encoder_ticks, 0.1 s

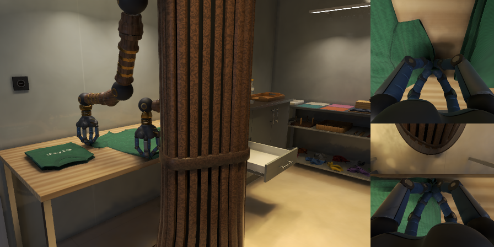R joints -27 -1 -34 92 -1 -92 -9, 299 156 822, 0 0 -100, 34 94 0, 7, tips 0 -15 174, 10 0 171, 2 11 171, -12 -1 172. L joints 3 25 28 62 -11 -84 -48, 664 459 823, 0 0 -100, -94 34 0, 10, tips 0 16 174, 10 1 171, 0 -13 172, -13 1 172. Torso joints 605. Base. Camera -1071 449 1319, 91 -34 -22, -35 -94 0
1738,2039,1664,3100,2040,1005,1944,7,0,-15,174,10,0,171,2,11,171,-12,-1,172,2086,2327,2368,2756,1919,1092,1503,10,0,16,174,10,1,171,0,-13,172,-13,1,172,605,0,0,2048

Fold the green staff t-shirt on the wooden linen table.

1739,2037,1665,3113,2039,994,1942,0,0,5,159,-18,0,149,0,-16,150,17,0,150,2083,2327,2367,2770,1920,1077,1504,0,0,-5,160,-16,0,151,0,16,150,16,0,150,605,0,0,2048
